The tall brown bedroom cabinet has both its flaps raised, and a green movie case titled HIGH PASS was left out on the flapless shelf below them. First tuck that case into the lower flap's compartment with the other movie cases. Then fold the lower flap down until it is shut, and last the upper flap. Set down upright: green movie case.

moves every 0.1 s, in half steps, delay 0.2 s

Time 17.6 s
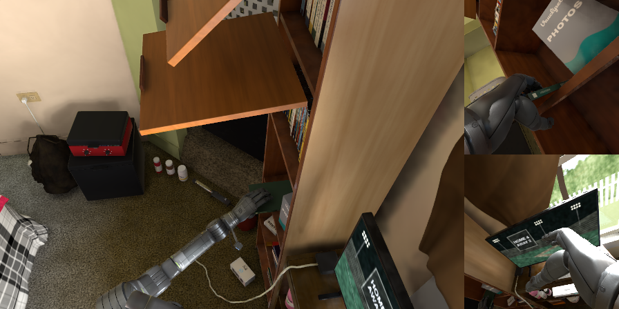C549 R532700271520545587598498478096t515488623i521606624m504606625r487607622l472604602e543728195 L527811445576534556467594487063t515492624i521416625m504413625r488413622l473411609e424821366

L503494488517472488500t500496500i500505500m500505500r500505500l500505500
L503498488517472488500t500496500i500505500m500505500r500505500l500505500
L505496487517472488500t500496500i500505500m500505500r500505500l500505500
L503498488517472488500t500496500i500505500m500505500r500505500l500505500
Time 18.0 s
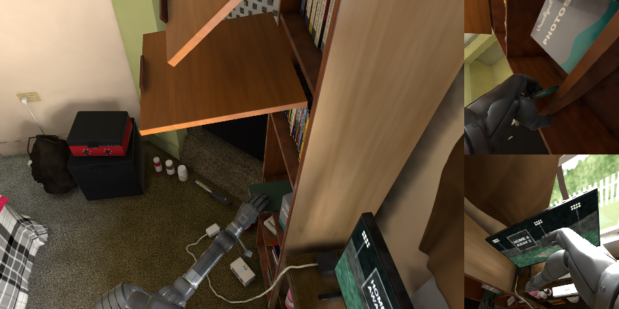C549 R532700271520545587598498478096t515488623i521606624m504606625r487607622l472604602e543728195 L527810443565522572477597492051t515486624i521422625m504420625r488419622l473418609e439826349

L503496488517472488500t500496500i500504500m500505500r500505500l500505500e556484470
L504496489515472489500t500496500i500504500m500505500r500505500l500505500e543484484
L502496490515474489500t500496500i500504500m500505500r500505500l500505500e537484494
L500494496510484493500t500496500i500504500m500505500r500505500l500505500
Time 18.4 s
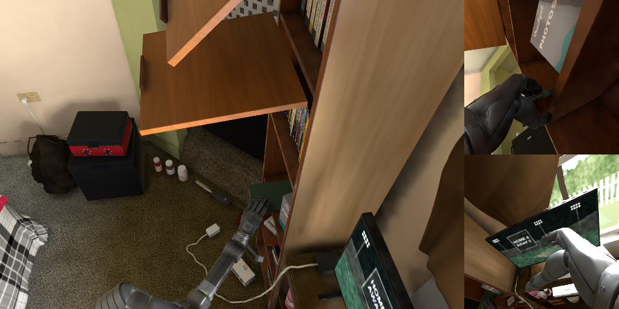C549 R533700271520545587598498478096t515488623i521606624m504606625r487607622l472604602e543728195 L527810441552508585486599499040t515482624i521428625m504426625r488425622l473425609e453823339

Lt500496500i500504500m500505500r500505500l500505500
L496498502500498500500t499496500i500504500m500505500r500505500l500505500
Lt499496500i500504500m500505500r500505500l500505500
Lt500496500i500504500m500505500r500505500l500505500
